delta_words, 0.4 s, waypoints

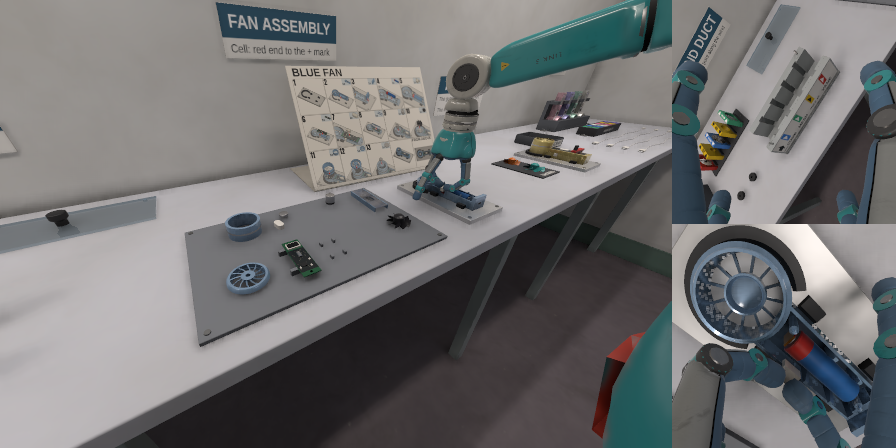R 238 221 509, -1 100 1, 50 1 -86, 4, tips 0 -9 110, 79 0 120, 0 8 111, -79 0 120. L -411 -123 -168, -14 62 77, 98 -1 19, 126, tips 0 73 123, 73 0 123, 0 -73 123, -73 0 123. Base. Head -38 32. Camera 246, 0 52 85, 100 0 0

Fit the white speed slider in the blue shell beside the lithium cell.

R down 5 near 1 tipnear 2 tipleft 3 close 4t500502498i501500500m500496497r499500500 L right 0 B500500500
